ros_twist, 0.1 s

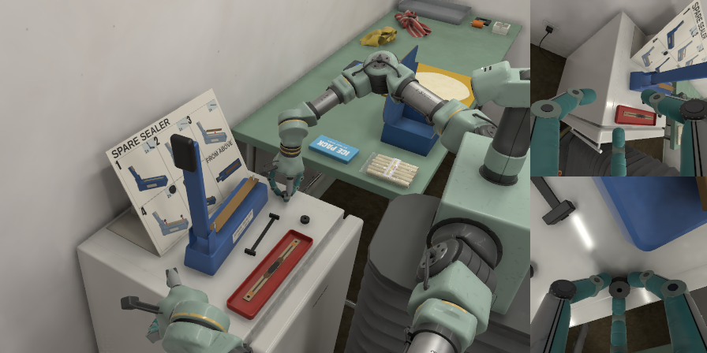R 528 -233 15, 0 0 -100, 53 -85 0, 26, tips 0 -19 147, 19 11 146, -19 11 147. L 472 408 222, 53 -54 -65, 50 -42 76, 63, tips 0 40 146, 34 -20 147, -34 -20 147. Base. Camera 102 903 968, 32 -74 -59, -90 -44 6

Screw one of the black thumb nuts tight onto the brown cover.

right_twist: {linear: {x: 0.000, y: 0.000, z: 0.000}, angular: {x: 0.00, y: 0.00, z: 0.00}}
right_gripper: {position: 0.009}
right_thumb: {thumb_x: 0.000, thumb_y: 0.000, thumb_z: 0.000}
right_index: {index_x: 0.000, index_y: 0.000, index_z: 0.000}
right_middle: {middle_x: 0.000, middle_y: 0.000, middle_z: 0.000}
left_twist: {linear: {x: 0.000, y: 0.000, z: 0.000}, angular: {x: 0.00, y: 0.00, z: 0.00}}
left_gripper: {position: 0.064}
left_thumb: {thumb_x: 0.000, thumb_y: 0.000, thumb_z: 0.000}
left_index: {index_x: 0.000, index_y: 0.000, index_z: 0.000}
left_middle: {middle_x: 0.000, middle_y: 0.000, middle_z: 0.000}
cmd_vel: {linear: {x: 0.000, y: 0.000}, angular: {z: 0.00}}
